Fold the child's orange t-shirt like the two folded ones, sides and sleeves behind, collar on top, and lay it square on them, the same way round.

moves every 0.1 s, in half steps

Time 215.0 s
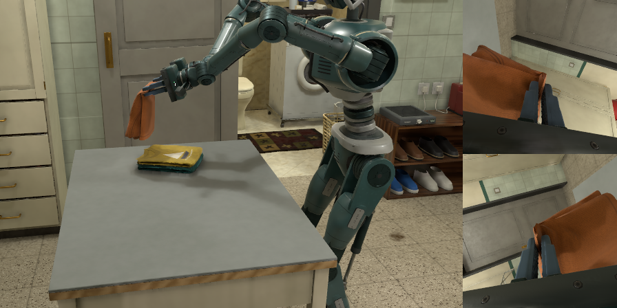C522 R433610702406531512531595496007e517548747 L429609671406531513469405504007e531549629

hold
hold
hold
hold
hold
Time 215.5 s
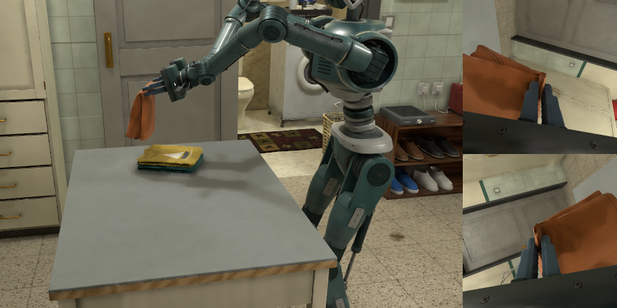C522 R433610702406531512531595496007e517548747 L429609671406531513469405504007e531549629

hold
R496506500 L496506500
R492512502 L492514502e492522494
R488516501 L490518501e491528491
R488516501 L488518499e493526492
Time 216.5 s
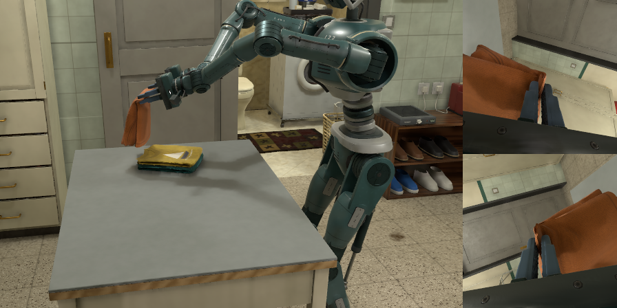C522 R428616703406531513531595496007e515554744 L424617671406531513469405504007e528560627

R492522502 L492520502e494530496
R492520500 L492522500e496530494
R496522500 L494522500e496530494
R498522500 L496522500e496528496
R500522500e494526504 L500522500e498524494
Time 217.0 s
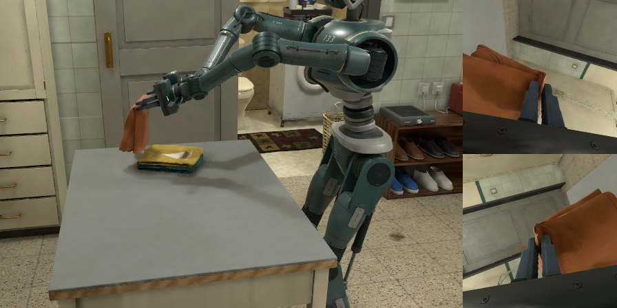C522 R427622703406531513531595496007e514559743 L422622671406531513469405504007e527568626

R500524500e493530510 L500522500e498526494
R498524502e494528508 L500524500e500528494
R500524500e496522502 L500524500e500528494
R500522500 L500522500e500524496
R500520500 L500520498e498526494
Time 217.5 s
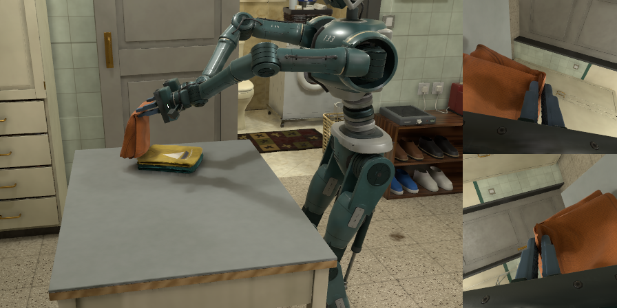C522 R426629703406531513531595496007e512565744 L422629671406531512469405504007e527574625

R500518500 L502518498e498522494
R504518498e500508496 L504516498e500520492
R508512498500498500500e500504500 L510514501e503516490
R518510499 L516510497e501512482
R524510499 L524510497500498498500e503504478
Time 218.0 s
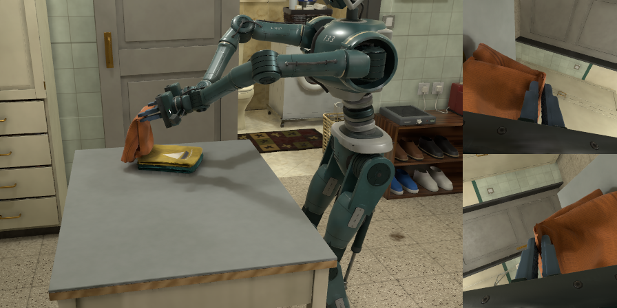C522 R428633702406531512531595496007e512567744 L424633671406531512469405504007e527579622

R526508498500500498500 L528508498e504506474
R528510498 L530510498e506514468
R528510498500500498500 L528508498500500498500e506506472
R528510498500498498500 L528508496e503498480
R528510500500498496500 L528512498500500496500e503500482
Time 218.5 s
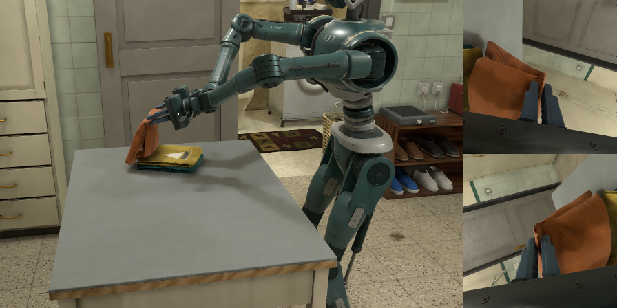C522 R435635702406533511533594496007e512566745 L432635670406533511468405504007e528580615

R528512500 L528512498500498496500e503498486
R526512498500500498500 L528512498e503498488
R526514498500500496500 L528512498498500498500e503496488
R526514498 L526514498498500496500e503500488
R524512497500500498500 L522510497
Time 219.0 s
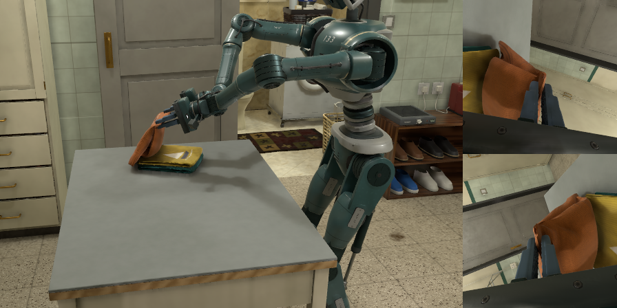C522 R442638701407535511535594496007e512566746 L439638669407535511465406504007e529580612

R522514499500500498500 L522514497500498498500
R520514499500500498500 L522514497500498498500
R518514499500498498500 L520514499
R518514499500498498500 L518514499500500498500
R516512499500500498500 L516514499500500496500
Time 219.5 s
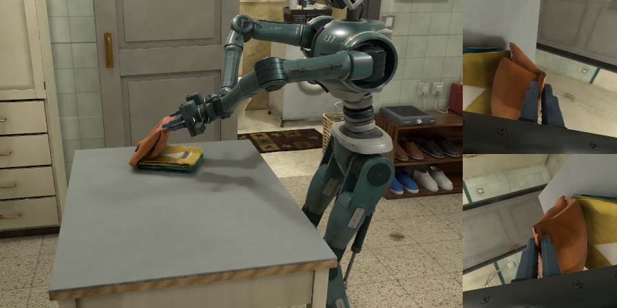C522 R448642701408537510537593496007e512568746 L444642669408537510463407504007e529581610

R516512499500500498500 L516514499
R516514499 L514514497
R514514499500500498500 L514514497
R512512499 L512512499500498498500
R510510499500500498500 L512510499
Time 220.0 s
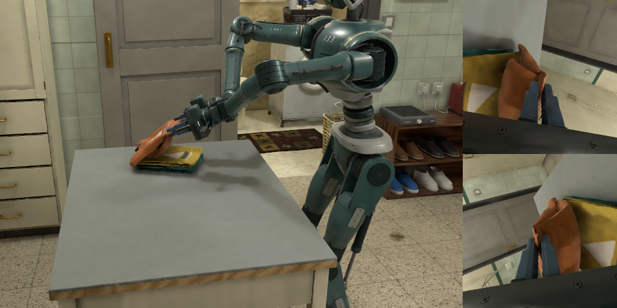C522 R452645700408538510538592496007e512569745 L448645668408539510462408504007e530583608

R506506500
L502502500
hold
hold
hold
R500500500
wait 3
R504506500 L504504498
R510510501 L508510498
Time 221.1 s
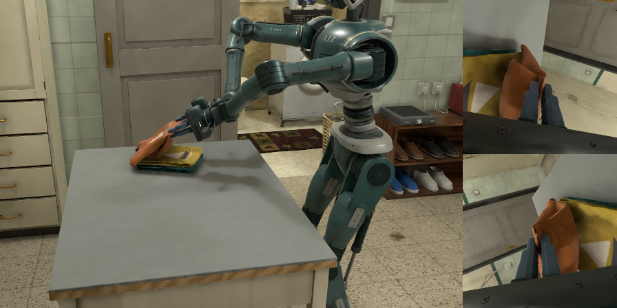C522 R453646700408539510539592496007e512570745 L449646669408539509461408504007e530583608

R512512499 L512514499
R512514499500500498500 L512514499500500498500
R514516499 L514516499
R516518501 L514516499e500504502
R514518499 L514518499
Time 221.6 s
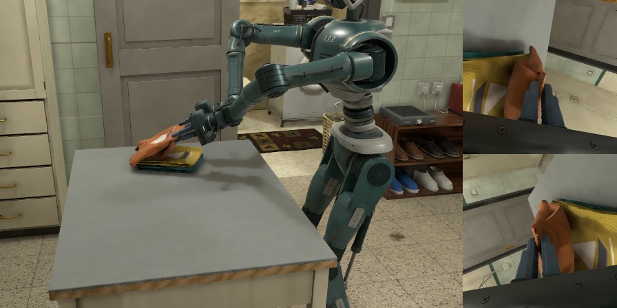C522 R456650700409540510539592496007e512572744 L453650668409540509460408504007e530585608

R514518499 L514516499
R514520499500500498500 L516520499500500498500
R516520499 L514520499
R514520501 L514522499
R514520501500500498500 L514522497500500498500
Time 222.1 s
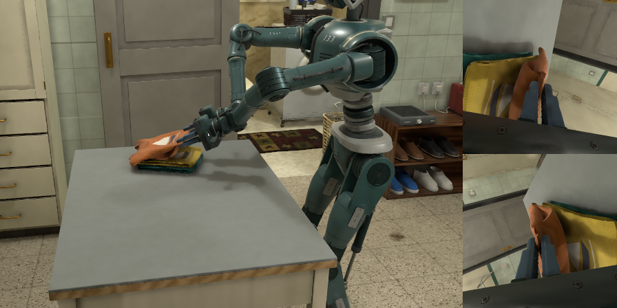C522 R460655700409540509540591495007e512576743 L456655668409540509460408504007e531588607

R514522499 L514522499
R516522499 L512522499
R514522501 L512522499500502498500
R512522501500502498500 L512520499
R510520499 L512520499e506522494
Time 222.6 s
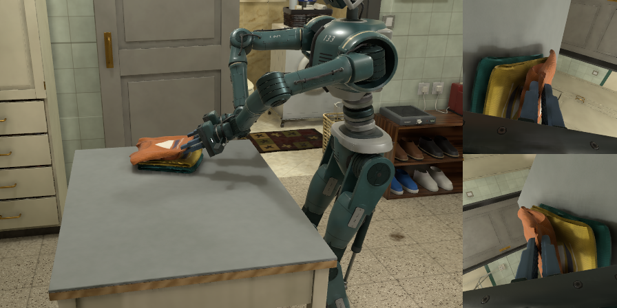C522 R463661700410541510541591495007e512580741 L460661668410542511459409505007e532592607

R510518499500500498500 L510518499e508526493
R510516499 L508516498500500498500e506520494
R508512500500500498500 L506512498e504512496
R506512500 L506512500500500498500
R504510500500500498500 L504510500
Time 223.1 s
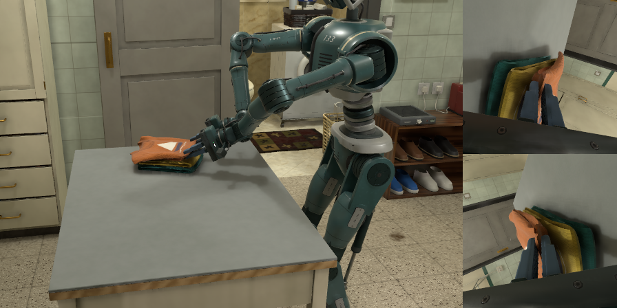C522 R466665699410543510542590495007e512583740 L462665668410543510458410505007e533596605

R504510498 L504508500498500498500
R504508500500500498500 L504508498
L502504500500500498500
hold
R500500500
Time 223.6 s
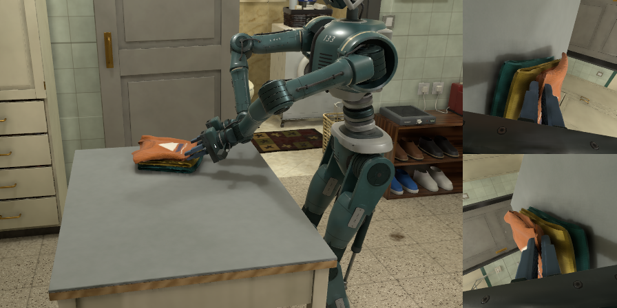C522 R466667699411544510543590495007e512584740 L463667668411544510456410505007e533597606

hold
hold
R500498500500500500513 L500498498500500500513
R500496500
L500498500
R504502500 L504500500
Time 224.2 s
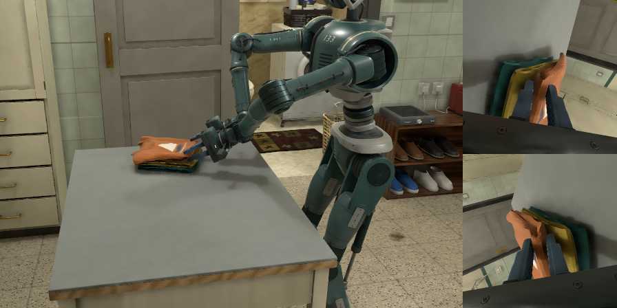C522 R466666699410543510543590495020e512583740 L463666667411544510456410505020e533597605

R510500499 L510498501
R518500497 L516498499
R522500497 L520500497
R522500497 L520500495
R520500497e500504502 L520500497
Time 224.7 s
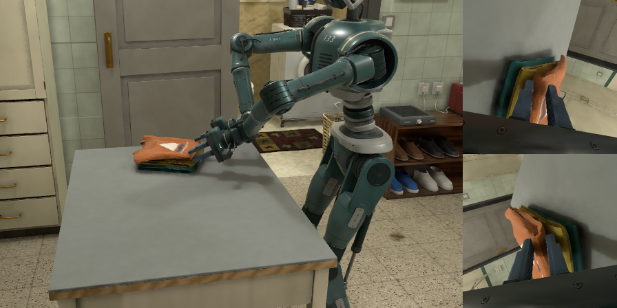C522 R471666699411544510543590495020e512583739 L467666667411544510456410505020e534597603

R520500497500500498503e500504502 L520500497500500500503
R522500497500500500503e500502502 L522498497
R522498497 L522496497500500500504
R524494495 L524494497
R526486496500500500503 L528488498e500490494
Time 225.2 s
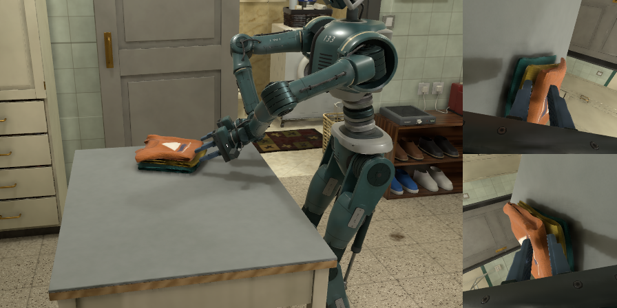C522 R477665698411544510543590495023e512584739 L473665666411544510456410505024e535597601

R524478497 L524478495
R518472499500500500503 L518474495500500500505
R510472499 L510474497
R504472498500502498503 L504472498
R500470500 L500470496500500498500
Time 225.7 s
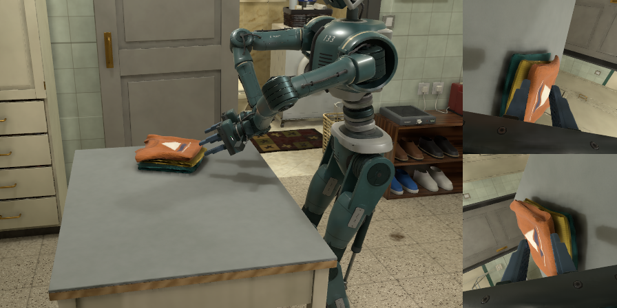C522 R481658697411545510544590494032e512579739 L477658665411544511456410505029e535592598

R498468502500500498503 L500468494500500498505
R498466502 L498466496500500498500
R500466502500500498503 L500466498498500498503
R500464504e501474520 L498462498e498466494
R498462506500500498500 L498462496500500498503
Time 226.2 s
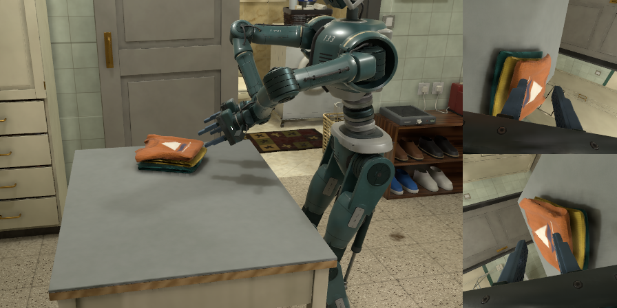C522 R480649698412546510546589495038e512572743 L477649664412546510455411506040e535586595

R498460508500500498500 L494460496
R498460508500500498500 L494460498500500498500
R498474506 L496474500
R498490504500500500503
L500500500
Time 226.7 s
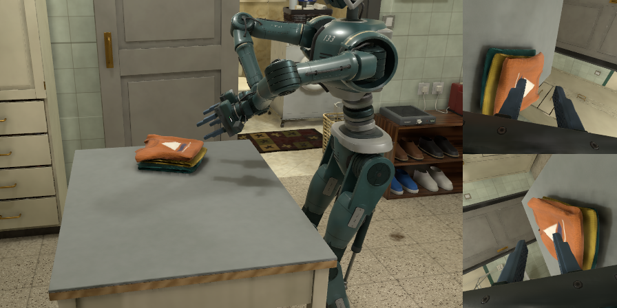C522 R480642700412547510547588495041e512565747 L476642664412547510453412505040e536580593

hold
hold
hold
R491504509490504495496
R483504519481506491492
R479506523477508491500
